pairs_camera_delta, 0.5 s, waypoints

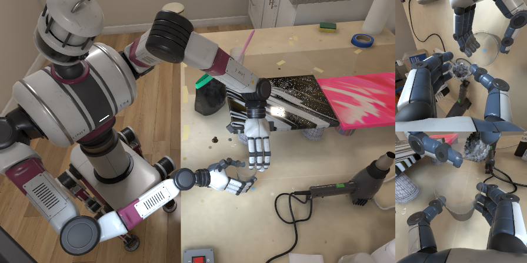R 169 150 905, 93 -2 35, 26 73 -64, 58, tips 0 -40 145, 23 37 147, 0 36 147, -23 35 147. L 194 99 835, 6 98 17, 5 -17 98, 35, tips 0 26 145, 23 -23 146, 0 -26 147, -23 -24 146. Camera 861, -6 -65 -76

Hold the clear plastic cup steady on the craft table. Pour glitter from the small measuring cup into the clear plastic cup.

R: position x=+0 y=-1 z=+0 grip=-14 thumb thumb_x=+0 thumb_y=+4 thumb_z=-1 index index_x=+0 index_y=-2 index_z=+0 middle middle_x=+0 middle_y=-2 middle_z=+0 ring ring_x=+0 ring_y=+0 ring_z=+0 | L: position x=-5 y=+1 z=+0 rotation rx=-5.6 ry=+12.4 rz=+1.2 grip=-15 thumb thumb_x=+0 thumb_y=-2 thumb_z=-1 index index_x=+0 index_y=+0 index_z=+0 middle middle_x=+0 middle_y=+4 middle_z=-1 ring ring_x=+0 ring_y=+0 ring_z=+0
